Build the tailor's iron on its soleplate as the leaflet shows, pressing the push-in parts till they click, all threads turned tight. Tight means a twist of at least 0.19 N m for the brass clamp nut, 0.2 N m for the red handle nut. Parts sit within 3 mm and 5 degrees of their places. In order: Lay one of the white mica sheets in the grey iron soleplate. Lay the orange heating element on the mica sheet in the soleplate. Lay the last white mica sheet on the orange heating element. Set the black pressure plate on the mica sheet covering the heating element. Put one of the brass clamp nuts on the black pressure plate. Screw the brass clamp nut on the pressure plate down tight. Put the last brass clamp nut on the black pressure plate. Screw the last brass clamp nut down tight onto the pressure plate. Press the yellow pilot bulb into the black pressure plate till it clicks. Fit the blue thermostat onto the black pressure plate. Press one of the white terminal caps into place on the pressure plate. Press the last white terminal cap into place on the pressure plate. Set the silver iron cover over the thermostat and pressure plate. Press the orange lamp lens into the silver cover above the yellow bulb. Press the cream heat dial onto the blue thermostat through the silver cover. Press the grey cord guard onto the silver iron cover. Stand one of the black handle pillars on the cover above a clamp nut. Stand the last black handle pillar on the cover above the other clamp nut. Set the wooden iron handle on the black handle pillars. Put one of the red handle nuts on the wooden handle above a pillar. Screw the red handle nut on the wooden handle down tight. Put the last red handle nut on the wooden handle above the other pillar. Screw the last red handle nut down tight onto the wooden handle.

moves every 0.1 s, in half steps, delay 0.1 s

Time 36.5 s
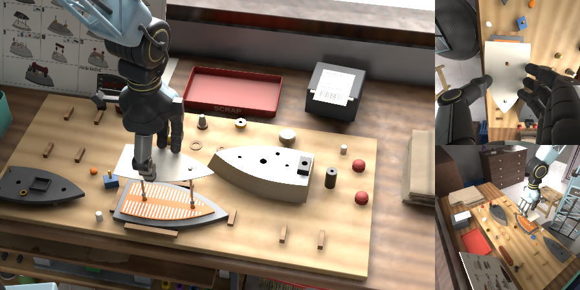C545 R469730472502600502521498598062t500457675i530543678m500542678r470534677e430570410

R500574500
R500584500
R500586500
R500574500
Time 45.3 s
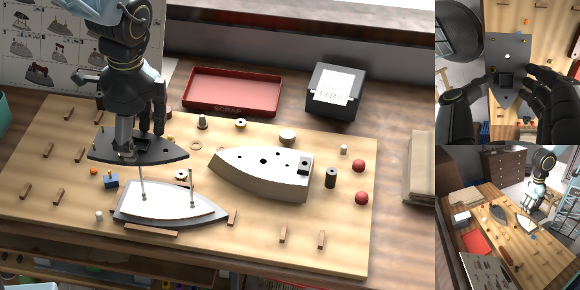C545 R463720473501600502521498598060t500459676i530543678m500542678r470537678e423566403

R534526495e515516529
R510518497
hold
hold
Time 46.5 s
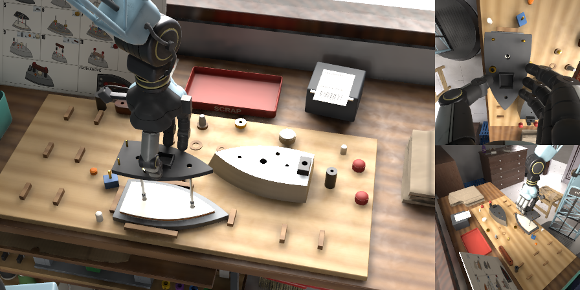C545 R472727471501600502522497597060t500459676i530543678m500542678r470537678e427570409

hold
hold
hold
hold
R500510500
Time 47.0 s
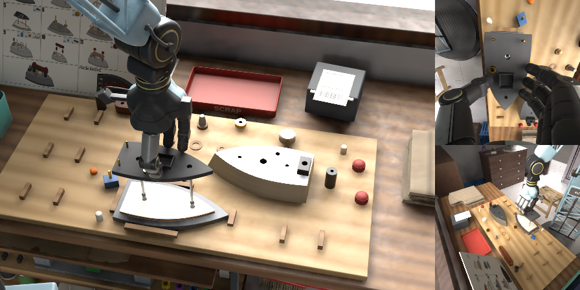C545 R472728471501600502522497597060t500459676i530543678m500542678r470537678e427570410

R500528500
R500552500
R500568500
R500578497
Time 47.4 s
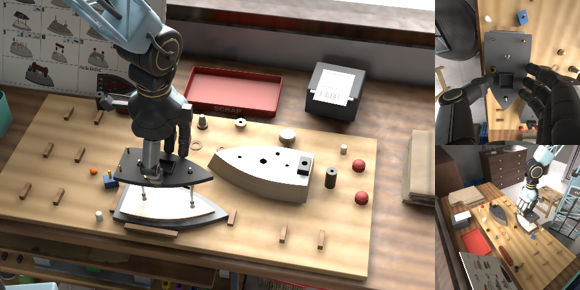C545 R472734471501600502522497597060t500459676i530543678m500542678r470537678e429572414

R500578497
R499566498
R499550498
R500530500
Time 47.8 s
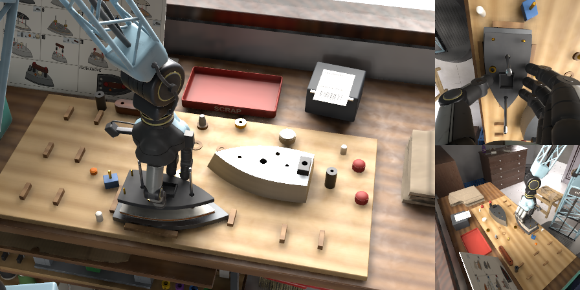C545 R472750471501600502522498597060t500459676i530543678m500542678r470537678e436580425

R500516500
hold
R499496498
hold
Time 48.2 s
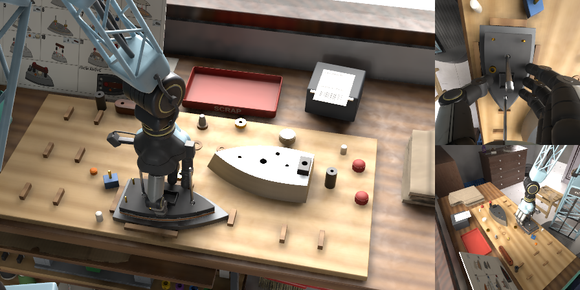C545 R472755471501600502522498597060t500459676i530543678m500542678r470537678e438583429

hold
R499502498500500500500t500531490i500482496m500481496r500484496
Rt500516496i500491498m500491498r500495498
Rt500498500i500501500m500502500r500507500
Rt500492500i500505500m500506500r500511500
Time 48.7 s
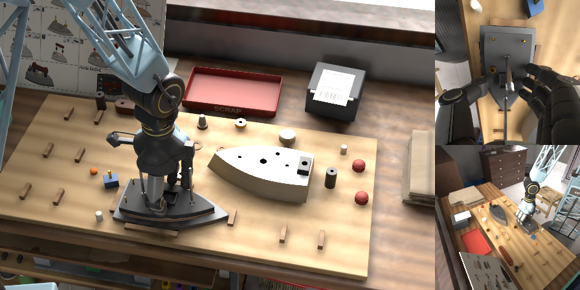C545 R472755471501600502522498598060t500459676i530543678m500542678r470537678e438583429

Rt500490500i500505500m500507500r500512500
Rt500489500r500507500
Rt500491501i500502500m500502500
Rt500493500
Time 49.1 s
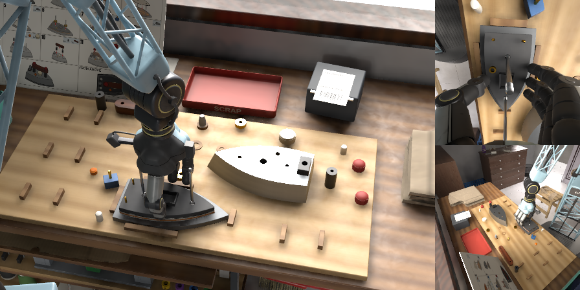C545 R472755471501600502522498598074t500451675i530548678m500548678r470548678e438583429

hold
Rt500499500i500499500r500499500
Rt500507500i500497500m500497500r500497500
R500498500t500515499i500494499m500494499r500494499
R500492500t500521498i500491499m500491499r500491499
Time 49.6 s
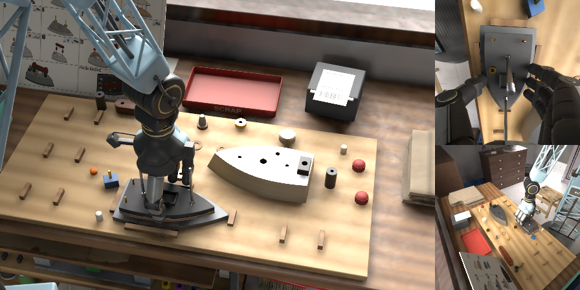C545 R472755471501600502522498597078t500447676i530547678m500548678r470547678e438583429

R500482500t500515498i500494499m500494499r500494499
R500466500t500508499i500493500m500494500r500494500
R500448500t500491501i500504501m500504501r500505501
R501436502500498500500t500486502i500508501m500508501r500508501
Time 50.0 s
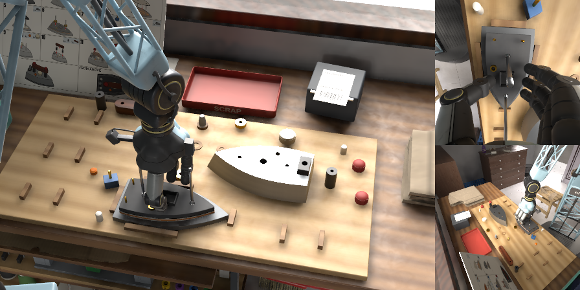C545 R472752471501600502522498597052t500464674i530540677m500540677r470539677e437581427

R504430505500496500500
R510428517498486501500
R524428535497472500500
R529438545497464500500
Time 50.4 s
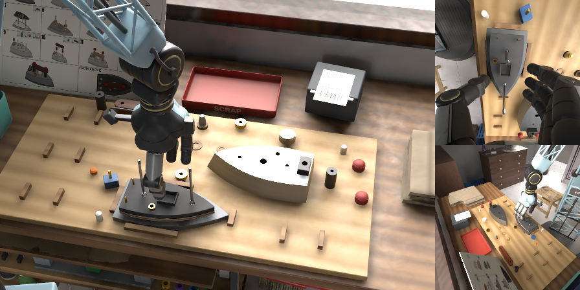C545 R473738472501600502518497598072t500452676i530547678m500547678r470546678e432575418

R526454541497468500500
R518472527498478501500
R508486514
hold
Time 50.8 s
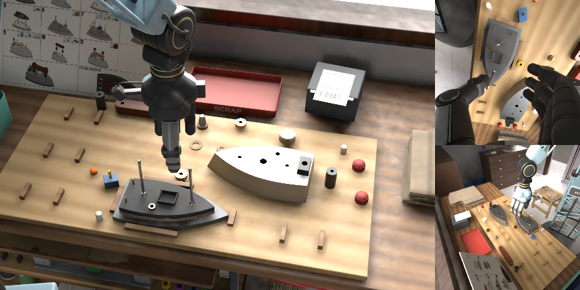C545 R478728480500600501497499600074t500451676i530547678m500547678r470547678e433574416

hold
hold
Rt500497500i500505501m500502500r500505501
Rt500487503i500518501m500513502r500518501
Rt500476504i500550495m500528503r500550495
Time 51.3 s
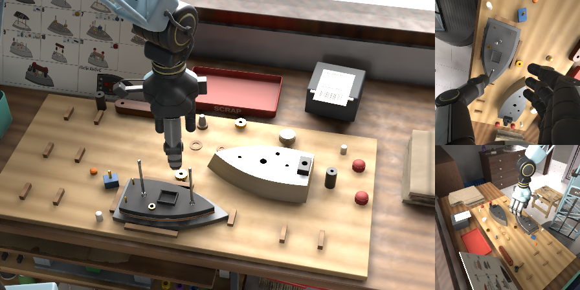C545 R478728480500600501496499600074t500450676i530548678m500548678r470548678e433574416

Rt500465501i500563485m500533501r500563485
Rt500469498i500551483m500531497r500552483
Rt500480497i500530484r500532483
Rt500489497i500516488r500516489
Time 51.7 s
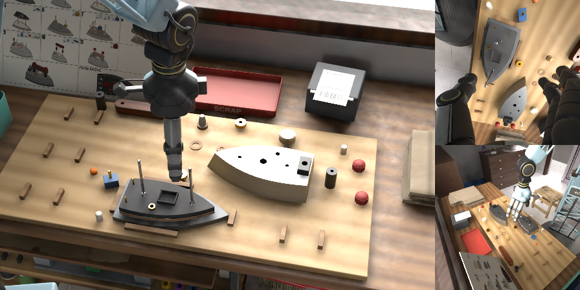C545 R478728480500600501496499600139t500419679i530609669m500581680r470608669e433574416

Rt500494498r500508493
Rm500501500
R501498502500498500500t500501499m500496500
R502492503500496500500t500506500m500492500
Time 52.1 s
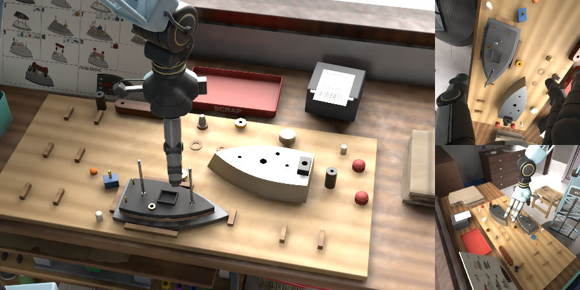C545 R478728480500600501496499600152t500408676i530624657m500590678r470621660e433574416

R506488511500490500500t500509500m500489500
R512488519500484500500t500510500m500490500
R520494530500476500500t500510500m500490500
R526498538500468500500t500509500m500490500
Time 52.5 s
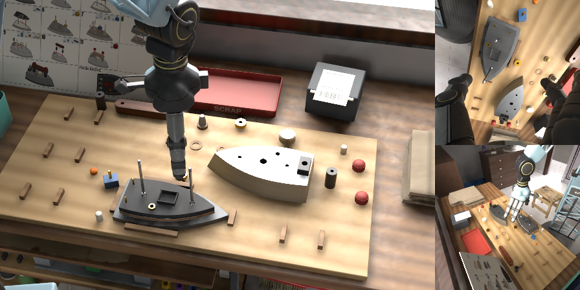C545 R479726482500600501490499599139t500417676i530625657m500579678r470620661e434574415

R529504545500462500500t500507500m500489500
R533510553500458500500t500506499m500489500
R536514558502454499500t500506499m500489500
R539516558503452500500t500507499m500489500
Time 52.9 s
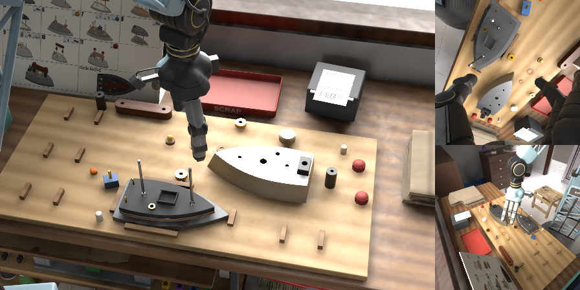C545 R485727491500600500465500594117t500426677i530625657m500566678r470620661e439578420

R537520559503452500500t500508500m500488500
R537522559500452500500t500509500m500488500
R537526559500452500500t500509500m500488497
R538526557503452500500t500509500m500489492
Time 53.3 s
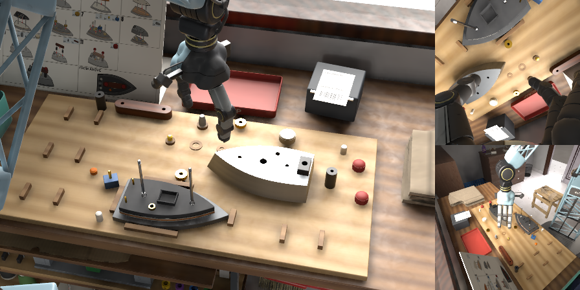C545 R492730503499600500436499577096t500434676i530625657m500553678r470620661e448586427

R537528555503452500500t500509500m500489488
R538530557502454499500t500509500m500490485e538550534
R533534557502454499500t500510500m500490489e538554537
R534538555503456500500t500510497m500491494e541556534
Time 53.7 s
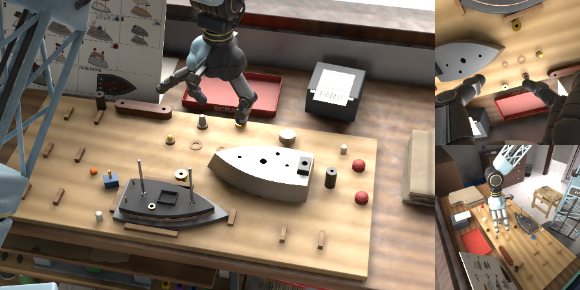C545 R500736515499600500414499551071t500443676i530625657m500538666r470620661e458596434

R534540552503458500500t500511492m500496498
R533544550502458499500t500511487m500496499
R528548547502462499500t500511484
R525548539502468499500t500510488
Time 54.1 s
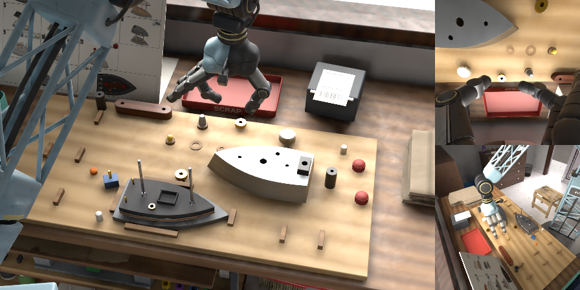C545 R507744525499600500403499523050t500457670i530625657m500530660r470620661e466607441

R519546528500478500500t500508495
R510542517500486500500t500501504i500497503m500491497r500503497
R504536509503492500500t500494504i500501500m500500501r500505496
R502526503t500498499m500501501
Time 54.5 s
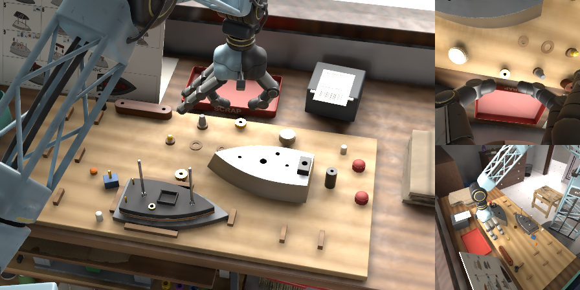C545 R510753532498600499400498505037t500467659i530624657m500527659r470620661e471618446

R502518499t500502497i500501499
R500508500
Rm500501500
Rt500502499
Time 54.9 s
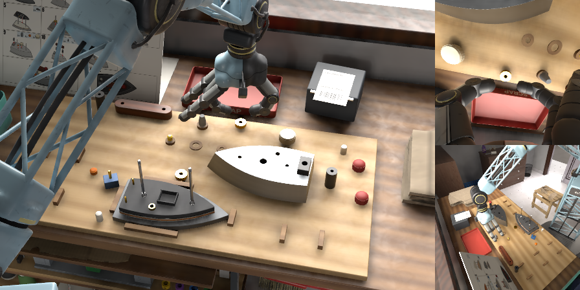C545 R511758532498600501400498504039t500466659i530623658m500528660r470623659e472621447

Rt500503500i500503497r500502498
R500502500i500503497
R502512499t500502500
R500526497499500498500r500503497
